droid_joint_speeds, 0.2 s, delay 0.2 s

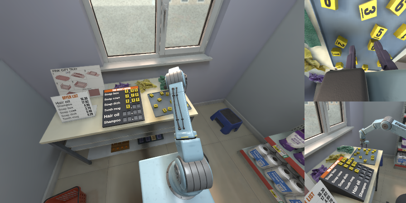R joints 5 62 -24 63 8 67 18, 705 -180 83, 4 -1 -100, -92 -40 -3, 41. Torso joints 524. Camera 18 168 732, 67 -14 -73, -21 -98 0

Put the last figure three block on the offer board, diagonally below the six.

[0.10, 0.21, 0.00, -0.27, -0.07, 0.09, -0.07, 0.42, 0.001]
